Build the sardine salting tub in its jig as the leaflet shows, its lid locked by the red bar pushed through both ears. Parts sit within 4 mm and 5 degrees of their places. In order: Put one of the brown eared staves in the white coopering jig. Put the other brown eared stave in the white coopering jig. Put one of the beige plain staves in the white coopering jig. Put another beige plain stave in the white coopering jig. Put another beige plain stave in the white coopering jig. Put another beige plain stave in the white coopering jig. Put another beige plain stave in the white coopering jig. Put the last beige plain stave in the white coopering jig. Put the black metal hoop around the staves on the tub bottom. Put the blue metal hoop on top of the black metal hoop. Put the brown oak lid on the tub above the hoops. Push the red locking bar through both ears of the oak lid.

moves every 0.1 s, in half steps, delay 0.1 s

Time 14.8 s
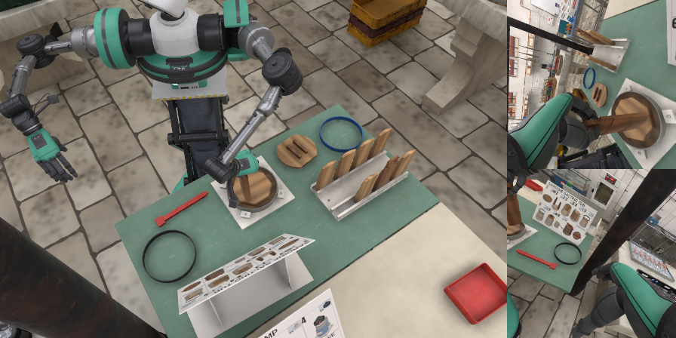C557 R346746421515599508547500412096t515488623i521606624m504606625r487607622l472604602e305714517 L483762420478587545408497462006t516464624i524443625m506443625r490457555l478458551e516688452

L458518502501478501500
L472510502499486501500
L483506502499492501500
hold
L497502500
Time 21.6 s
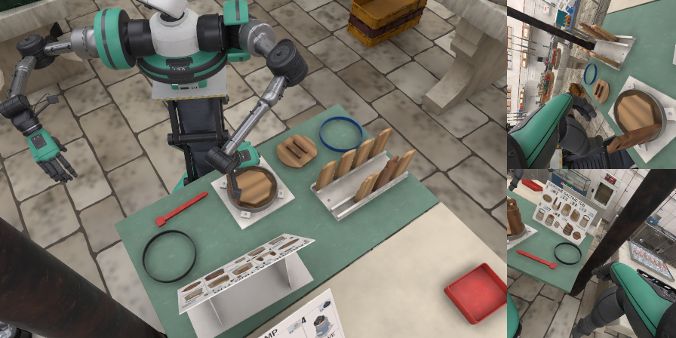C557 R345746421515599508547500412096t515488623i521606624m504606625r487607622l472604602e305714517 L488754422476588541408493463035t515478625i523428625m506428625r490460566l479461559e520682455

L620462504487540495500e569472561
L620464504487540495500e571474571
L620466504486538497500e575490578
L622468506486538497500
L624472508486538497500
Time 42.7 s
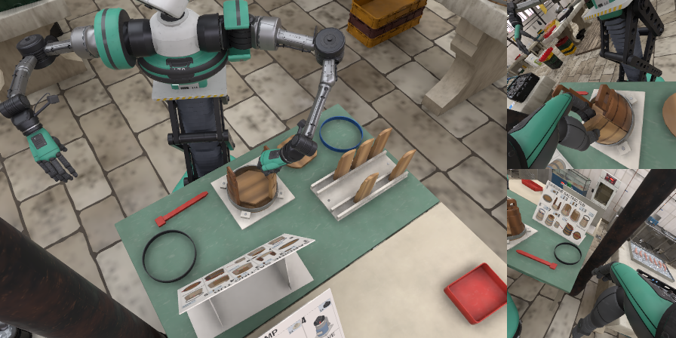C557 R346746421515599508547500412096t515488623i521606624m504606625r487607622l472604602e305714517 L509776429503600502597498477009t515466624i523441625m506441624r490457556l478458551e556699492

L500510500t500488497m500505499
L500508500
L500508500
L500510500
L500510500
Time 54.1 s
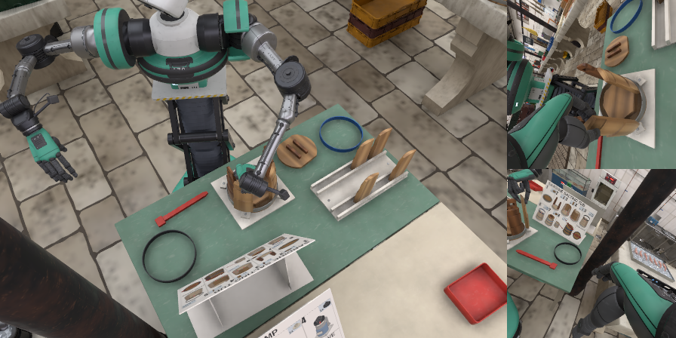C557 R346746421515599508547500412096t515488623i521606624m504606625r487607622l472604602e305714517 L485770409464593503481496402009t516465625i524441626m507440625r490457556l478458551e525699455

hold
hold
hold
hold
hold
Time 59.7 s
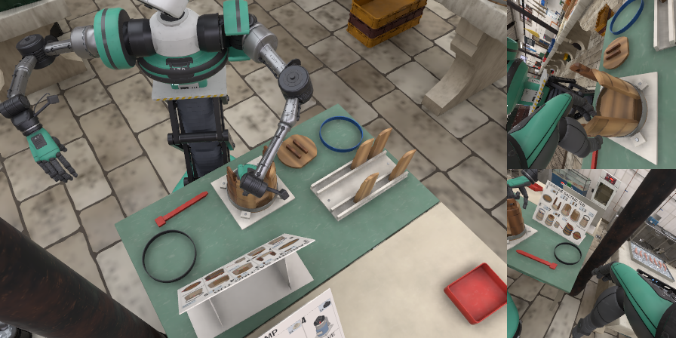C557 R346746421515599508547500412096t515488623i521606624m504606625r487607622l472604602e305714517 L487777414467594505480498402035t515478624i524428625m507428625r490459565l479462559e528703457

L514442509500472497500
L527440513500456497500e551472542
L543442519502442496500e564470558
L556444524500434494500e570476574
L564448527502430496500e569484584
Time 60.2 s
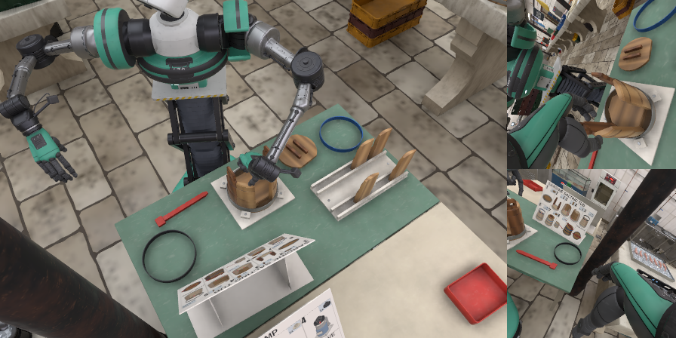C557 R345746421515599508547500412096t515488623i521606624m504606625r487607622l472604602e305714517 L492762416470595495510498400036t515478624i524428625m507428625r490460566l479461559e539697466

L566452528502430496500e564488591
L569460531504430496500e557498595
L570462533504430496500e550502599
L573468533504430496500
L573472533504430496500
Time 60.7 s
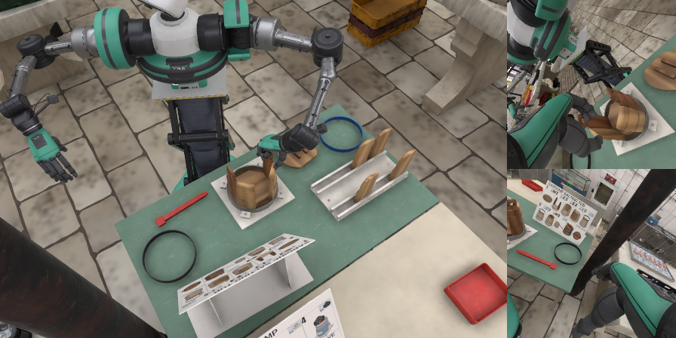C557 R346746421515599508547500412096t515488623i521606624m504606625r487607622l472604602e305714517 L510751423482597481566498425036t515478624i524428625m507428625r490460566l479461559e555695489

L574476534506430497500
L574478534506430497500
L576478533506430497500
L576480533507432499500
L576482533507432499500
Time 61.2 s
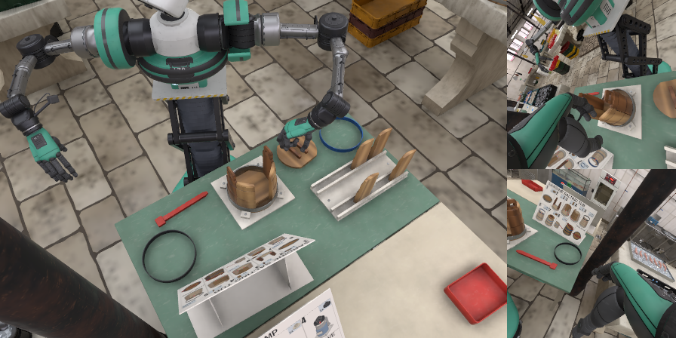C557 R346746421515599508547500412096t515488623i521606624m504606625r487607622l472604602e305714517 L529745431498598479598497478036t515478624i524428625m507428625r490460566l479461559e561700514

L576484533507430499500
L577484531506430500500e490530568
L578486533507430502500
L578490533506430503500
L578494533506430503500
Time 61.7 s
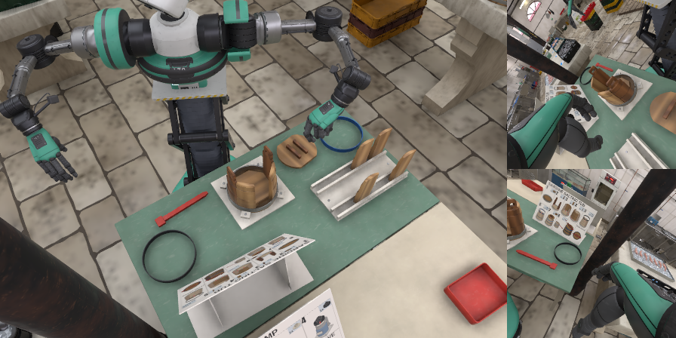C557 R346746421515599508547500412096t515488623i521606624m504606625r487607622l472604602e305714517 L549741440508599487592497539036t515478624i524428625m507428625r490460566l479461559e559706533

L580498532506432503500
L580504532506432503500e483514543
L579510530506430503500e484516538
L577518529504430504500
L576532527503430503500
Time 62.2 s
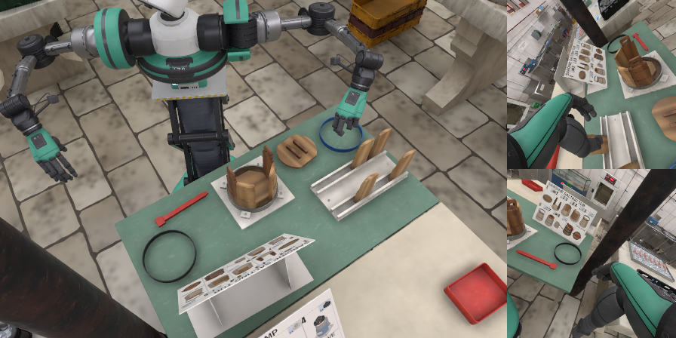C557 R346746421515599508547500412096t515488623i521606624m504606625r487607622l472604602e305714517 L570741448509600498552497585036t515478624i524428625m507428625r490460566l479461559e555710545

L572542526503430503500
L565552521501432504500
L559560518500432506500e488504522
L555566517500430506500e490506518
L551566515498432504500
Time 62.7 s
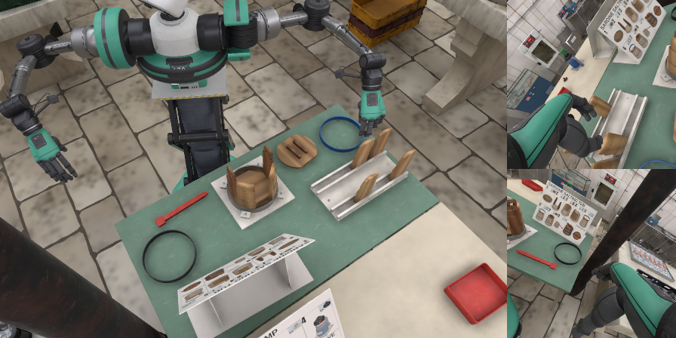C557 R346746421515599508547500412096t515488623i521606624m504606625r487607622l472604602e305714517 L588752455503600505493496600036t515478624i524428625m506428625r490460566l479461559e552710552

L539560512498440504500
L525554509499452501500
L511544503500472500500
L503536500500488500500
L499522499
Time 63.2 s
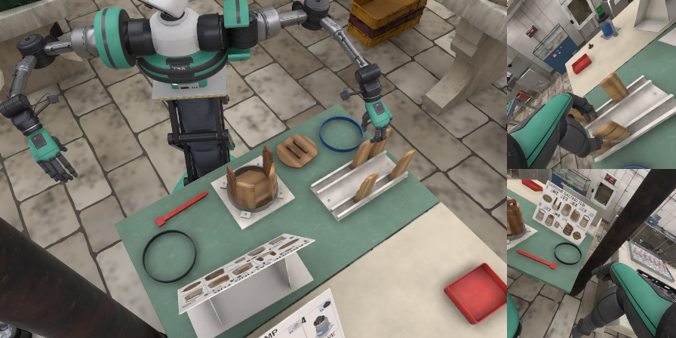C557 R346746421515599508547500412096t515488623i521606624m504606625r487607622l472604602e305714517 L596767458497600504449495586036t515478624i524428625m507428625r490460566l479461559e551710554

L500510500
L500502500
hold
hold
hold
L499514501499498499500t500496500i500505500m500504500
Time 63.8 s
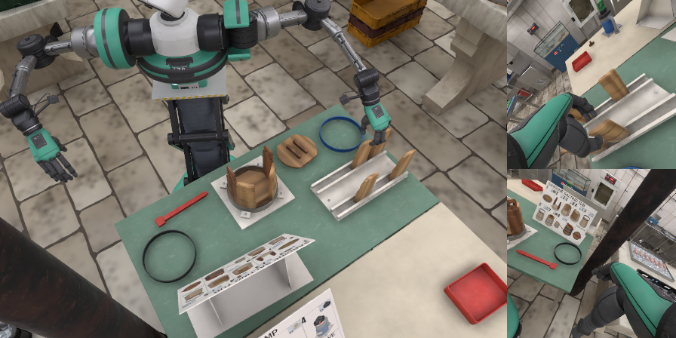C557 R346746421515599508547500412096t515488623i521606624m504606625r487607622l472604602e305714517 L596770457497600504448495585036t515478624i524428625m507428625r490460566l479461559e551710553

L499530501e500508497
L499540501t500496500i500505500m500504500e500508497
L499542499t500497500i500505500m500504500e502506496
L500536500t500497500i500505500m500504500
L500526500t499497500i500505500m500504500
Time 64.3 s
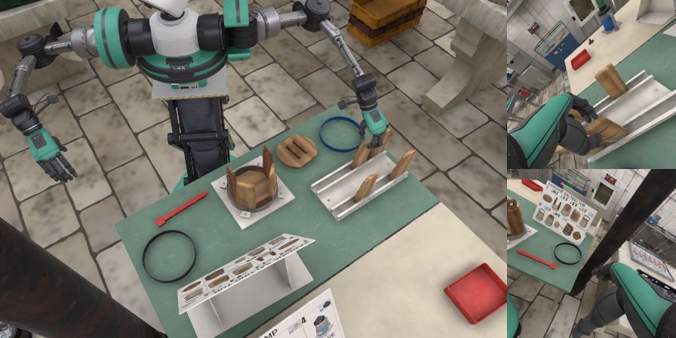C557 R346746421515599508547500412096t515488623i521606624m504606625r487607622l472604602e305714517 L596777457498600503447496585025t516474624i524434625m506433625r490460566l479461559e552711553

L500512500t499497500i500505500m500505500
Lt500497500i500505500m500505500
Lt500496500i500505500m500505500
Lt500496500i500506500m500505500
Lt500496500i500504500m500505500
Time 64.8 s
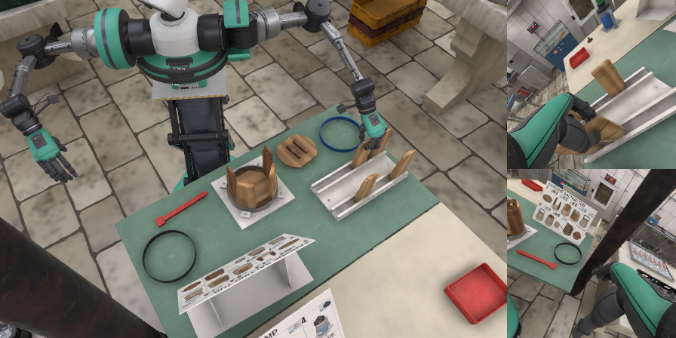C557 R346746421515599508547500412096t515488623i521606624m504606625r487607622l472604602e305714517 L596781458498600503447496585013t515469624i524442626m506441625r490460566l479461559e552711552

Lt500501500i499500499m500505500
Lt500496499i499503499m500501499
Lt501490497i499505498m499502498r500500498l500500499
Lt501485496i499508498m499503498r500500497l501500497
Lm499505498r500500497
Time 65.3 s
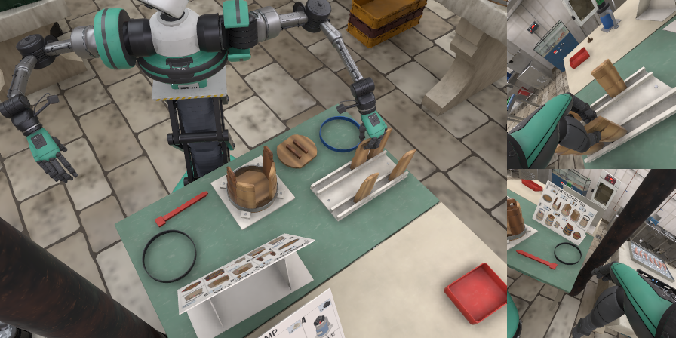C557 R346746421515599508547500412096t515488623i521606624m504606625r487607622l472604602e305714517 L596781457498600503447496585011t515469624i524444626m506443625r490460565l479461559e552711552

Lr500500497l501499497
Lt502487496m500506497r500500497
L500498500r500500497l500500498
L500482500r500500497l500500498
L499462499
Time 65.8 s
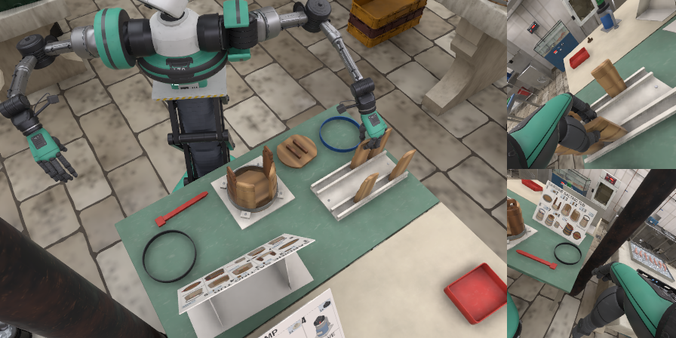C557 R346746421515599508547500412096t515488623i521606624m504606625r487607622l472604602e305714517 L596781457498600503447496585009t514468624i524445626m506443625r490460561l479460555e552711552

L493442496501510499500i498508497r500499497l500499498
L486434491501524499500e497500506
L469436482500544500500e502504496
L451444469500560500500r500499499l500499499e504504490
L439452462500570500500e512498478
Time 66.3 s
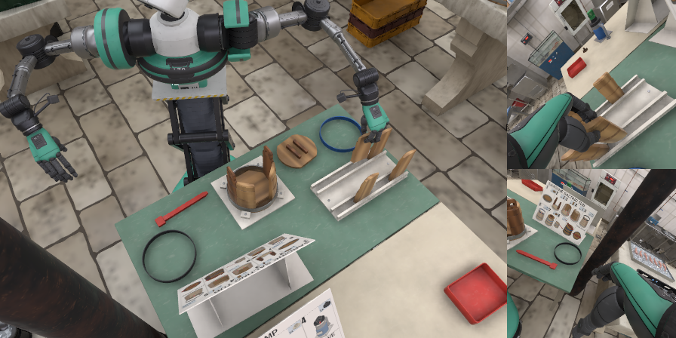C557 R346746421515599508547500412096t515488623i521606624m504606625r487607622l472604602e305714517 L593768456499600504461496592009t515468624i524445626m506443625r490459557l478459552e551711553

L434458457501572501500e516498468
L430464456501572501500r499499499e519500459
L429468455501570501500
L427476456500570500500
L427484456500570500500
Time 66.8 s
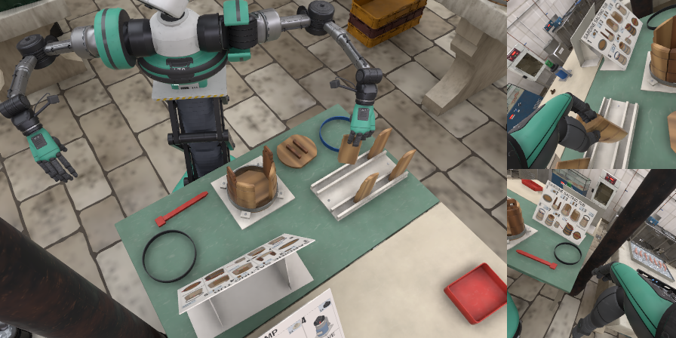C557 R346746421515599508547500412096t515488623i521606624m504606625r487607622l472604602e305714517 L576758446502600504522495597009t515468624i524445626m506443625r490458556l478458551e555710545

L425492456501570501500
L425496456501570501500
L425502456500570503500
L425508459499570501500
L425510459500570500500
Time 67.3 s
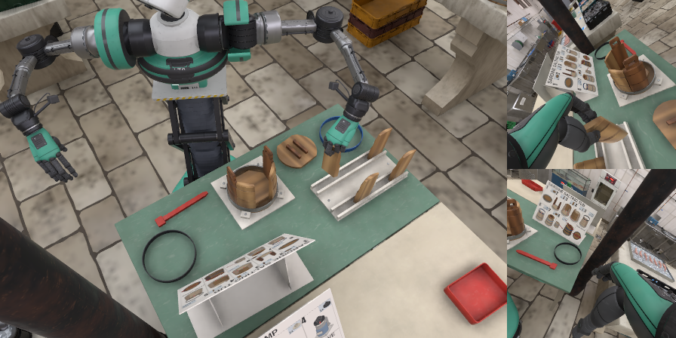C557 R346746421515599508547500412096t515488623i521606624m504606625r487607622l472604602e305714517 L557756434504600502575496566009t515468624i524445626m506443625r490458556l478458551e560705528

L425512459500570500500
L425516459500570500500
L425518459500570500500e484472399
L426518460500570500500e475472396
L426518460500570500500e467476396
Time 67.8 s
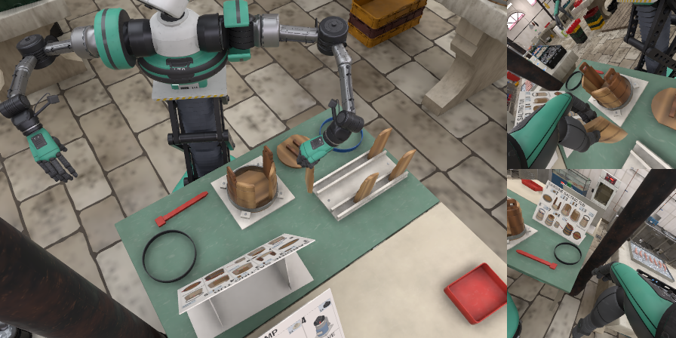C557 R346746421515599508547500412096t515488623i521606624m504606625r487607622l472604602e305713517 L536760423504600499600496503009t515468624i524445626m506443625r490458556l478458551e558697499

L426520463500568500500e461488399
L424520464500568500500e454496403
L422518467499570501500t503487496i498509496m500505498r500499500e448498408
L423522471497570500500e445502417
L431522483499562499500e449504430
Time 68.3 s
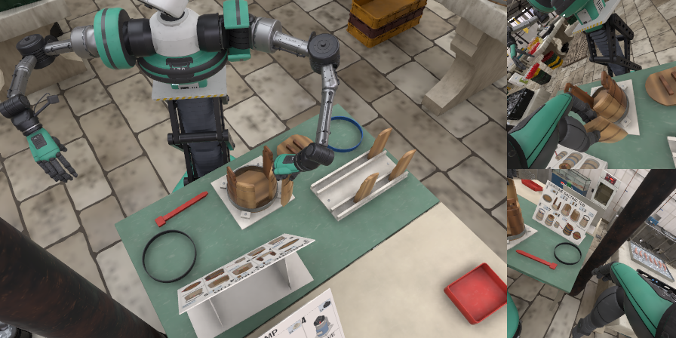C557 R346746421515599508547500412096t515488623i521606624m504606625r487607622l472604602e305714517 L519765414503600497586496449009t515468624i524445626m506443625r490458556l478458551e549695478

L441520493500552500500
L455514499500538500500
L467510501500528500500
L479506501500518500500
L487504501500512500500
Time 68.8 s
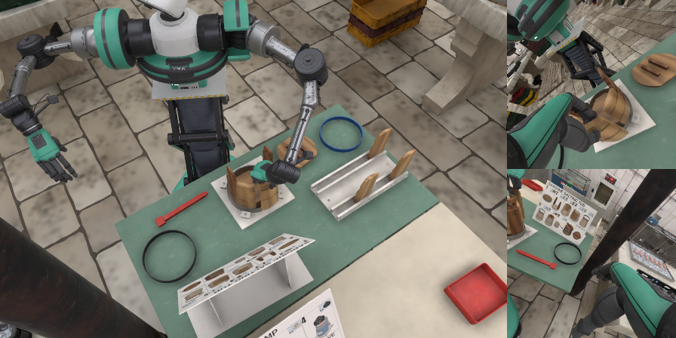C557 R345746421515599508547500412096t515488623i521606624m504606625r487607622l472604602e305714517 L505769412501600496558496418009t515468624i524445625m507443625r490457556l478458551e539697466

L494502500
L497500500500502500500
hold
hold
L497498508500496500500
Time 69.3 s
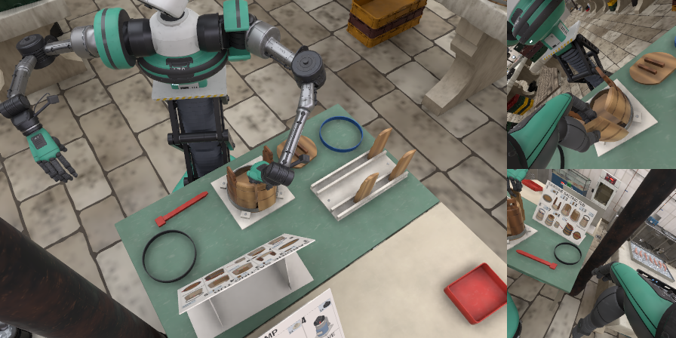C557 R346746421515599508547500412096t515488623i521606624m504606625r487607622l472604602e305714517 L503770412501600496553496415009t515468624i524445625m507443625r490457556l478458551e537697465

L493500515500492500500
L490502521500490500500
L491502520501492501500
L493502515
L494502511500498500500
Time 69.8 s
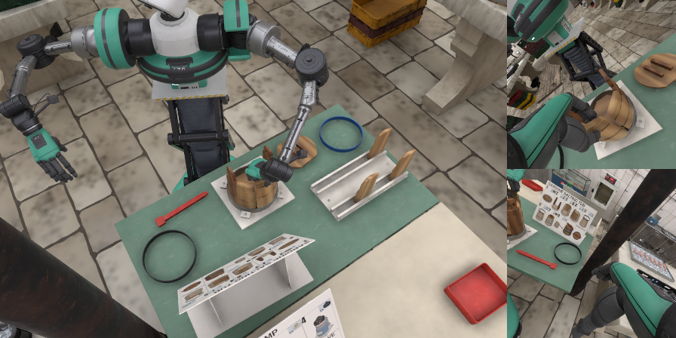C557 R346746421515599508547500412096t515488623i521606624m504606625r487607622l472604602e305714517 L501771416501600497558497418009t515468624i524445625m507443625r490457556l478458551e541697468

L496502507
hold
hold
hold
hold
L500500503499498501500
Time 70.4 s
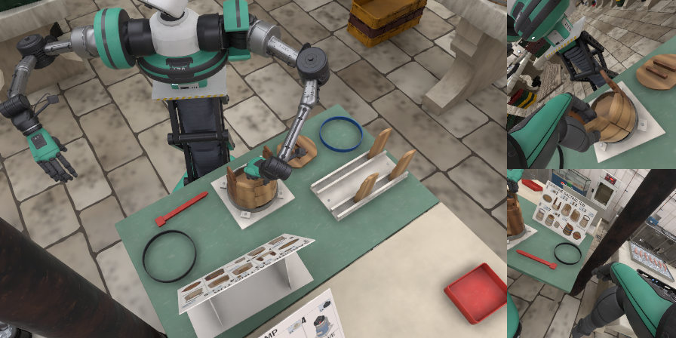C557 R346746421515599508547500412096t515488623i521606624m504606625r487607622l472604602e305714517 L500771417501600496558496419009t515468624i524445625m507443625r490457556l478458551e541697468

L498504504
L500508506499498501500t504487496e504498504
L501510501e500500500
L500508500500498500500e499500499
L500510500e497502497
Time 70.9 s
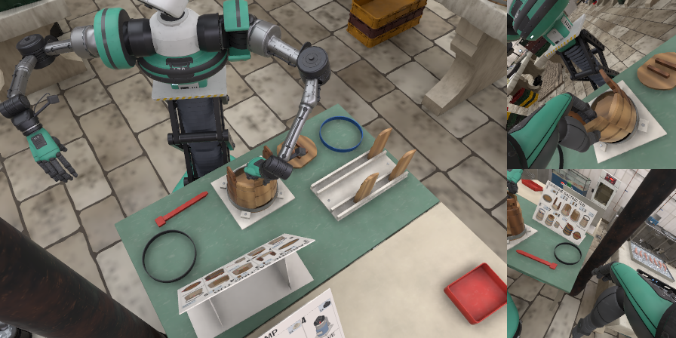C557 R346746421515599508547500412096t515488623i521606624m504606625r487607622l472604602e305714517 L500773417500600495559496419009t516468624i524445625m507443625r490457556l478458551e542697469

L500510500
L501510501
L501510501
L500510500
L500510500
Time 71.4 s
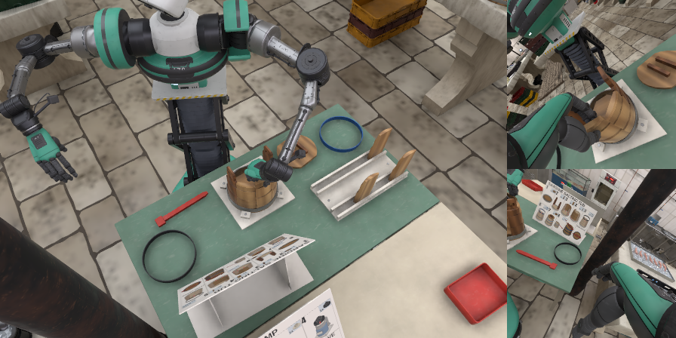C557 R346746421515599508547500412096t515488623i521606624m504606625r487607622l472604602e305714517 L501776417501600496560496420009t516468624i524445625m507443625r490457556l478458551e541698468

L500508500
L500508500
L499510501
L499510501
L500510500
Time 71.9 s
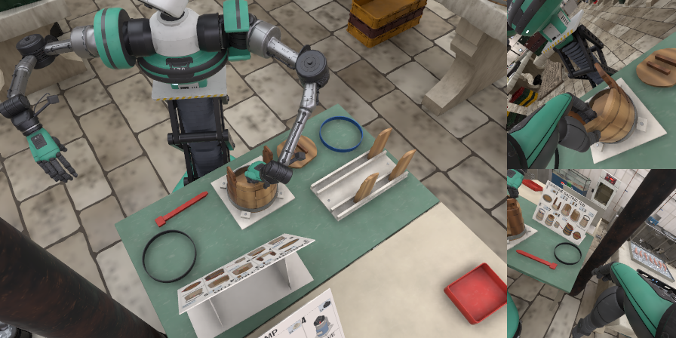C557 R346746421515599508547500412096t515488623i521606624m504606625r487607622l472604602e305714517 L500779418501600496560496420009t516468624i524445625m507443625r490457556l478458551e541700468

L500508500
L500498500
hold
hold
hold
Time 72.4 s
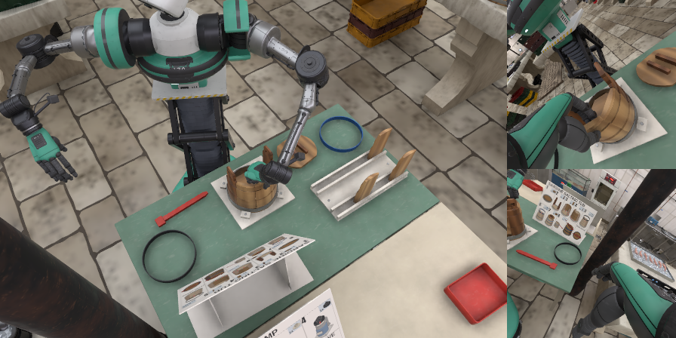C557 R346746421515599508547500412096t515488623i521606624m504606625r487607622l472604602e305714517 L500779417501600496560496420009t516469624i524445625m507444625r490457556l478458551e541700468

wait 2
Lt502489498i498507498m499503499
L501500501t501496499i499503499m500501499
Lt500501500i500499500m500499500
hold
L500500500t500501500i500498500m500498500
Lt500502500i500498500m500497500
Lt500505500i500494500m500494500r500500501l500500501
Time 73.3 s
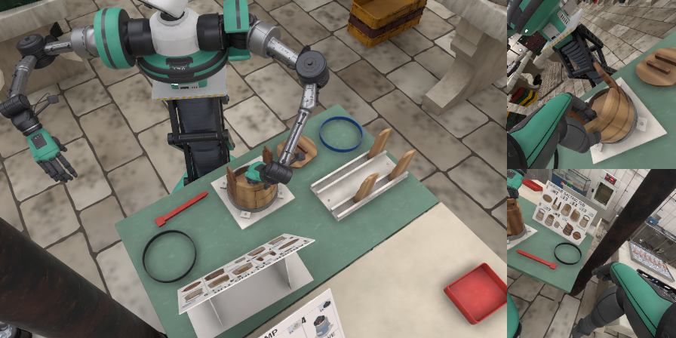C557 R346746421515599508547500412096t515488623i521606624m504606625r487607622l472604602e305714517 L500779417501600496560496420013t515471625i524443625m507442625r490457556l478458551e541700468

Lt500510500i500487500m500488500r500501502l501502503
Li500487500m500489500r500502506l500501503
Lt500504500r500501504l501502505
Lt500499500l500500503
Lr500500502l500500503
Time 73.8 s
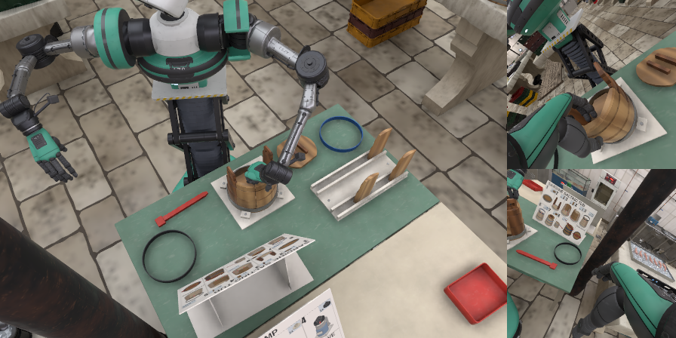C557 R346746421515599508547500412096t515488623i521606624m504606625r487607622l472604602e305714517 L500779417501600496560496420036t515480625i524429625m507429625r490459561l478460556e541700468

L500498500t500499500r500500502l500500502
L500488500i499500500r500500502
L500476500r500500502
L500460500r500500502l501500501
L500448500
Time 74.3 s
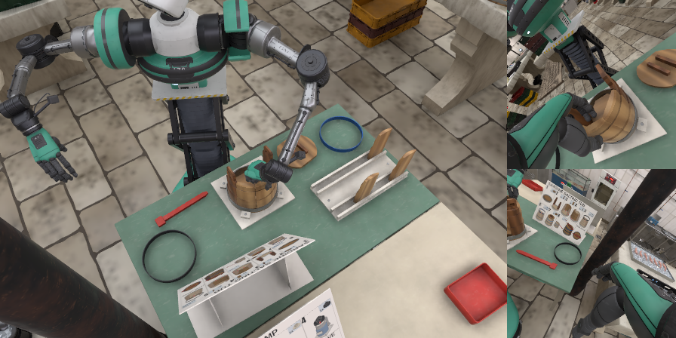C557 R346746421515599508547500412096t515488623i521606624m504606625r487607622l472604602e305714517 L500776417501600496560496420035t515478625i523428625m507428625r490459564l478460558e541699468

L500434500r500501501
Re500500500 L500426500r500501501e507470510
L499428501e504472507
L500436500e504474510
L500452500l500501500
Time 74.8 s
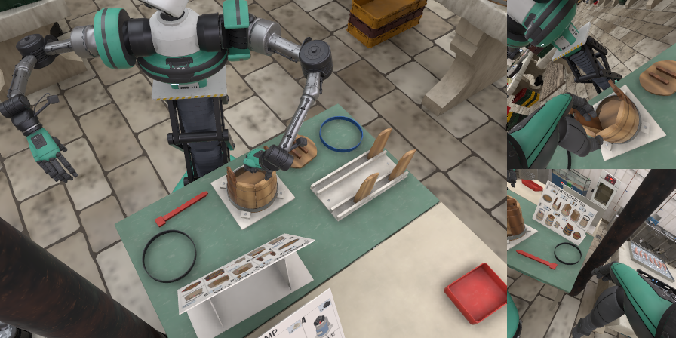C557 R346746421515599508547500412096t515488623i521606624m504606625r487607622l472604602e305714517 L500759418501600495560496420035t515478625i523428625m507428625r490460566l479460559e543693471

L500470500
L500486500
hold
hold
hold
B500501503
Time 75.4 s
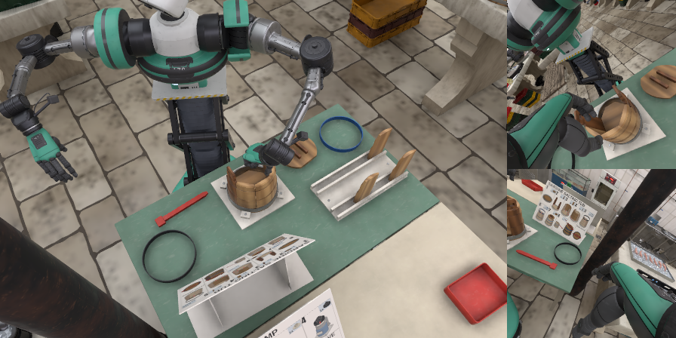C557 R346746421515599508547500412096t515488623i521606624m504606625r487607622l472604602e305714517 L500754418501600496560496420035t515478625i523428625m507428625r490460566l479461559e543691472

B500505512
B499512527
L506500500 B498519543
B496524556
B496528565
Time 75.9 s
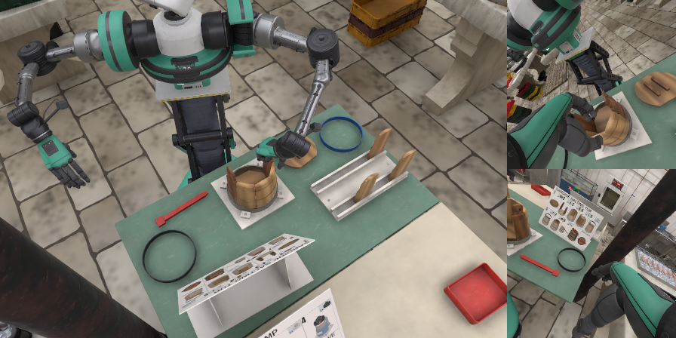C557 R363746413515598510557500418096t515488623i521606624m504606625r487607622l472604602e313714504 L518754427502600496568496427035t515478625i523428625m507428625r490460566l479461559e555691486

B495531572
B495532576
B495532576
B496530572
B496527564
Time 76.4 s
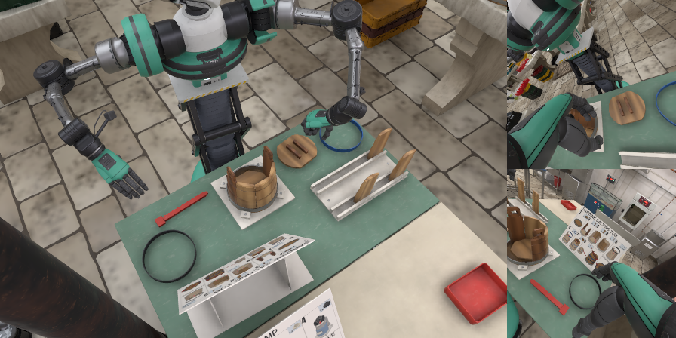C557 R405746404511599513575500433096t515488623i521606624m504606625r487607622l472604602e331714483 L551754453502600496583496445035t515478625i523428625m507428625r490460566l479461559e571691515

B497522553
B498517539
B499510524
hold
hold
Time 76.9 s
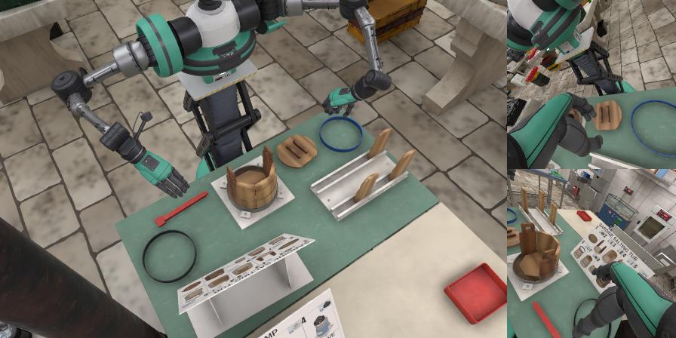C557 R431746403509599514583500445096t515488623i521606624m504606625r487607622l472604602e349714469 L569754474502600496591496458035t515478625i523428625m507428625r490460566l479461559e580691541

hold
hold
hold
hold
hold
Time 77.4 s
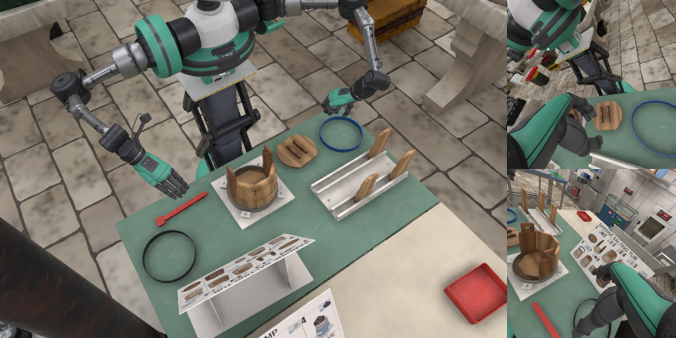C557 R430746403509599514583500445096t515488623i521606624m504606625r487607622l472604602e349714468 L568754473503600497591496458035t515478625i523428625m507428625r490460566l479461559e580691541

hold
hold
L508502500500488500500
L520504500500472500500
L531506501500456500500
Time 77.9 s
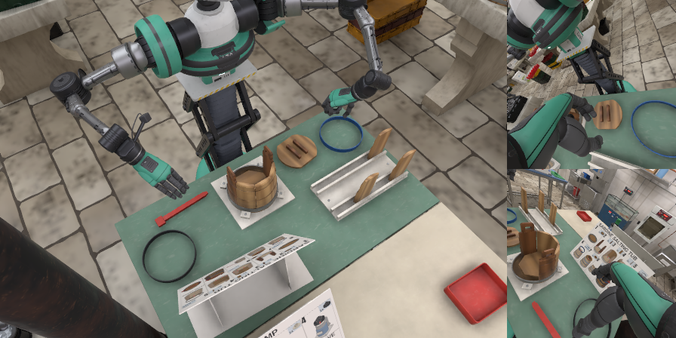C557 R430746403510599514583500445096t515488623i521606624m504606625r487607622l472604602e349714468 L569754473503600497593496463035t515478625i523428625m507428625r490460566l479461559e580691542

L537508501500446500500
L542510501500438500500e505502540
L547510500500432500500
L550506500500428500500
L550504500500428500500
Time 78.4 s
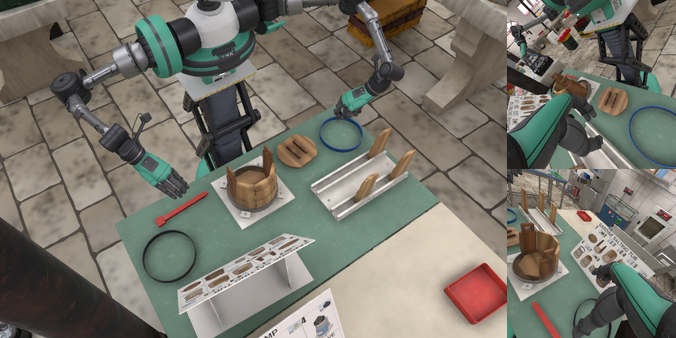C557 R430746403510599514583500445096t515488623i521606624m504606625r487607622l472604602e349714468 L581756473504600500598496521035t515478625i523428625m507428625r490460566l479461559e582693553

L552502500499428499500
L552502500499428499500e499500545
L551498498499428499500
L550494497500428500500
L548498495500428500500
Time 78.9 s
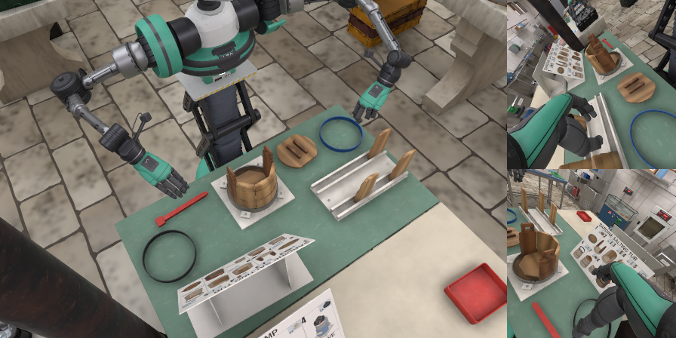C557 R430746403510599514583500445096t515488623i521606624m504606625r487607622l472604602e349714468 L593757473503600503570496571035t515478625i523428625m507428625r490460566l479461559e582694562

L550500494499428499500
L550506494499428499500
L550510494500428500500e495498521
L547516494500428500500e497492511
L545520493499428499500e500500506
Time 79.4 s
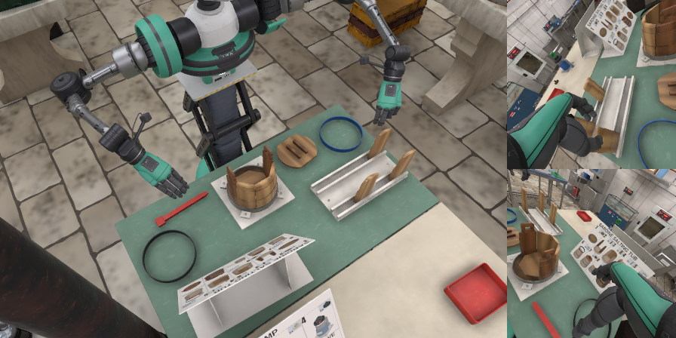C557 R430746403510599514583500445096t515488623i521606624m504606625r487607622l472604602e349714468 L605758471500600504513496599035t515478625i523428625m507428625r490460566l479461559e581695569

L543524492499426499500e500504503
L540526492500428500500e503508492
L530528494500440500500e503508489
L517530498501452499500
L507528499500470497500
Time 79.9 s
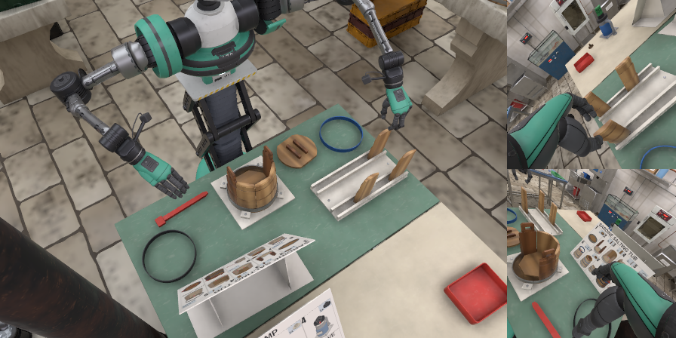C557 R430746403509599514583500445096t515488623i521606624m504606625r487607622l472604602e349714468 L615765470497600504456495590035t515478625i523428625m507428625r490460566l479461559e581695568

L500528500
L500520500
L500510500500500500500
hold
hold
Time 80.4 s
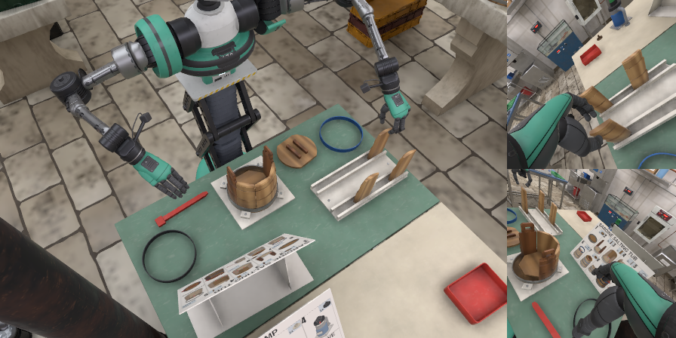C557 R430746403510599514583500445096t515488623i521606624m504606625r487607622l472604602e349714468 L615770469498600503447496585035t515478625i523428625m507428625r490460566l479461559e581696567

hold
L496514498500498500500t500494500i500505500m500505500
L494530500
L494544500t500494500i500505500m500505500
L499546501t500495500i500505500m500505500
L500538500t500495500i500505500m500505500
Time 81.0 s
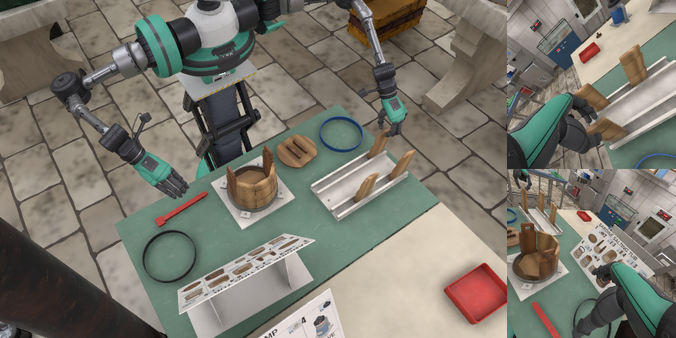C557 R430746403510599514583500445096t515488623i521606624m504606625r487607622l472604602e349714468 L614776469497600504447496584024t515472625i523434625m507434625r490460566l479461559e582697566

L500528500t500495500i500505500m500505500
L500514500t500495500i500505500m500505500
Lt500495500i500505500m500505500
Lt499497500i500505500m500505500
Lt500496498i500502499m500501499
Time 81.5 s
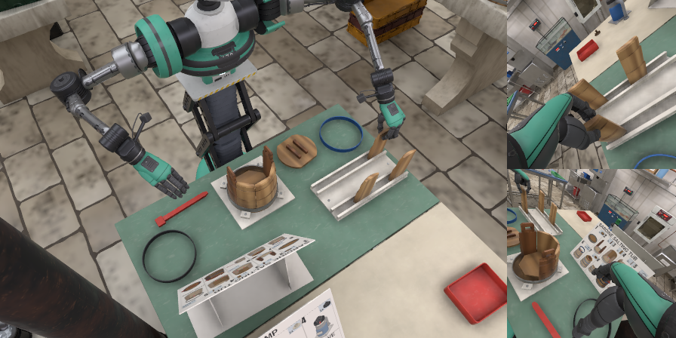C557 R430746403510599514583500445096t515488623i521606624m504606625r487607622l472604602e349714468 L615781469498600503447496584011t515467625i524441626m507441626r490460566l479461559e582699564

Lt500490496i499503498m499502498r500500498l500499499
Lt501485495i499504498m499504497r500500497l501500497
Li499506498m499506497r500500497l501499497
Lt502488496r500500497
Lr500500497l501499498
